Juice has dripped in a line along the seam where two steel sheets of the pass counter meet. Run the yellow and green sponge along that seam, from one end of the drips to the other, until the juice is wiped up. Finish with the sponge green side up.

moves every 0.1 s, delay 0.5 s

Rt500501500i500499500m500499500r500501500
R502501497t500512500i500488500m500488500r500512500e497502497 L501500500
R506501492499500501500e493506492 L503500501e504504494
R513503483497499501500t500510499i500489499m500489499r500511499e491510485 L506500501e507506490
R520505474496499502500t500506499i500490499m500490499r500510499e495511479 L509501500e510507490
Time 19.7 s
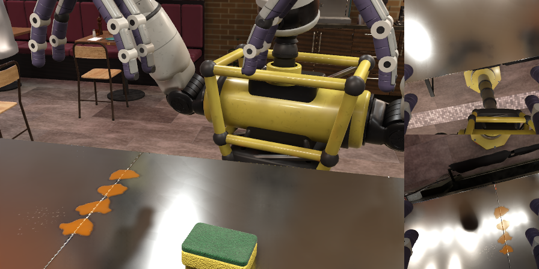C523 R443546459500600500590500456201t529383735i529616735m471616735r471384735e431499570 L550543430500600500410500543202t529617735i529383735m471383735r471617735e655496470

R525506466495499502500t500505500i500489500m500489500r500511500 L510500501e511505493
R530507460494499503500t500506500i500495500m500495500r500505500 L511500502
R533508457493499503500t500508500i500495500m500495500r500505500 L512500502
R535509455493499503500t500498500i500498500m500498500r500502500 L512500502
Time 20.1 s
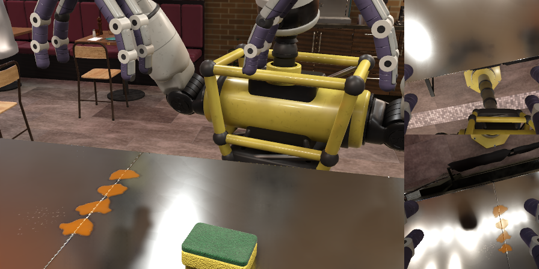C523 R445546455499600498590500457182t529396735i529604735m471604735r471396735e429501567 L551543431500600500410500544202t529617735i529383735m471383735r471617735e656497468

R534510454493499502500t500500501i500491501m500491501r500510501 L511500501
R534511453492499502500t500503500i500499500m500499500r500501500 L511500502
R534511454492499503500 L510500501
R534511456492499503500t500506500i500495500m500495500r500505500 L509500501
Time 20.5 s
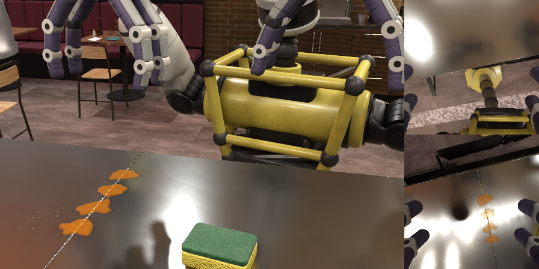C523 R457549439495599491591501458165t529404734i529594735m471594735r471405735e436503555 L555543431500600500410500544202t529617735i529383735m471383735r471617735e661498466

R534512454491499503500t500501500i500501500m500501500r500499500e529504479 L507500502
R533513454491499503500 L505500501
R533514455491498503500
R533515456491498503500
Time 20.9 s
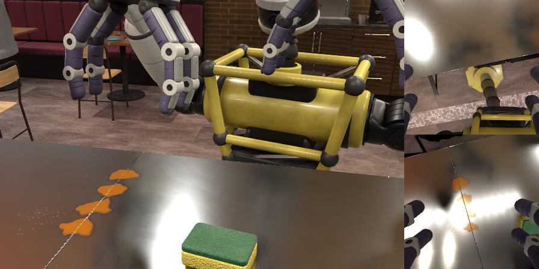C523 R471553420492598483591501459158t529407735i529590735m471590735r471410735e447505542 L560543432500600500410500544202t529617735i529383735m471383735r471617735e666499466

R532516456491499502500
R531517458491499502500
R530518461492499503500
R526518465492498503500
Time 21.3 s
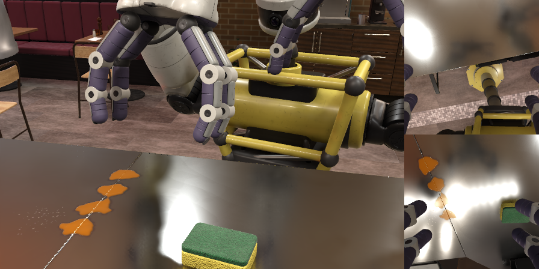C523 R485558401488596474592501460156t529408735i529591735m471591735r471409735e460509531 L562543432500600500410500544202t529617735i529383735m471383735r471617735e667499467

R523516470492498502500
R517515476493499502500
R512511483494499501500
R508508489495499501500e496502498
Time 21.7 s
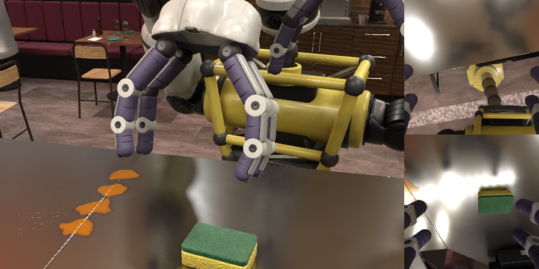C523 R498565383485593466592501461157t529408735i529591735m471591735r471409735e472516520 L562543432500600500410500544202t529617735i529383735m471383735r471617735e667499467

R502504495e492501499
R500502498
hold
hold
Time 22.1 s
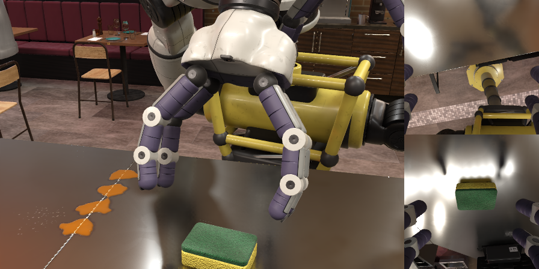C523 R506572372483590459593501462157t529408735i529591735m471591735r471409735e479520515 L562543432500600500410500544202t529617735i529383735m471383735r471617735e667499466

R500500500t500502500i500499500m500499500r500501500
R499505498t500512500i500489500m500489500r500511500
R498511495500499500500t500512500
R496518492t500509500i500489500m500489500r500511500
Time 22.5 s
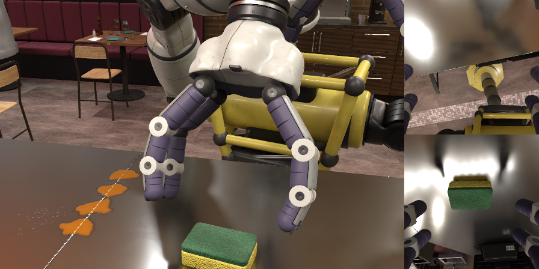C523 R507573371482588456593500463157t529408735i529591735m471591735r471409735e477520514 L562543432500600500410500544202t529617735i529383735m471383735r471617735e667500466

R495522490t500504500i500489500m500489500r500512500
R496523490t500503500i500488500m500489500r500512500
R497520491t500505500i500488500m500488500r500512500
R498513494t500508500i500488500m500488500r500512500
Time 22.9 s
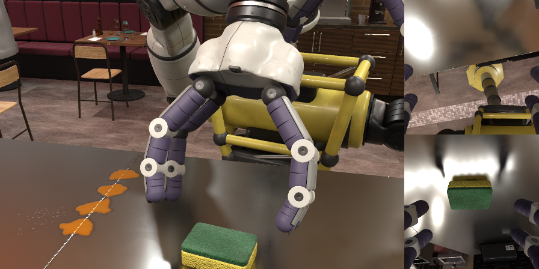C523 R506575370483588456593500463139t529418735i529583735m471583735r471417735e476521514 L562543432500600500410500544202t529617735i529383735m471383735r471617735e667500466

R499508496t500509500i500488500m500488500r500512500
R499504498t500509500i500488500m500488500r500512500
R499502499t500511500i500488500m500488500r500512500
Rt500512500i500495500m500495500r500505500
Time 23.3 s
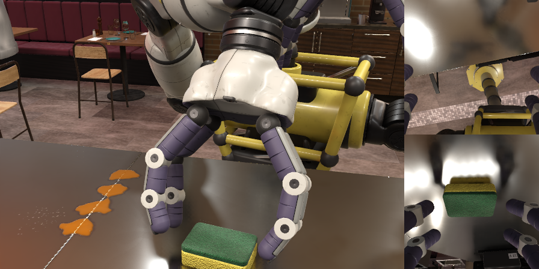C523 R504584366483588456593500463121t529423735i529570735m471570735r471431735e475525511 L562543432500600500410500544202t529617735i529383735m471383735r471617735e667500466

R500500500t500512500i500495500m500495500r500505500
Rt500506500i500499500m500499500r500501500
Rt500504499i500490498m500490498r500510498
Rt500509498i500481497m500482497r500518497
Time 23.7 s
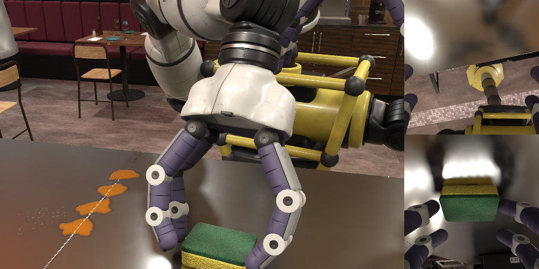C523 R504586364483588456593500464095t529435735i529555735m471556735r471445735e475525510 L562543432500600500410500544202t529617735i529383735m471383735r471617735e667500466

Rt500513497i500476495m500478495r500522495
Rt500514498i500478496m500483497r500517497
R499499500i500485498m500492499r500508499
R496493501t500507500i500491500m500500502r500500502
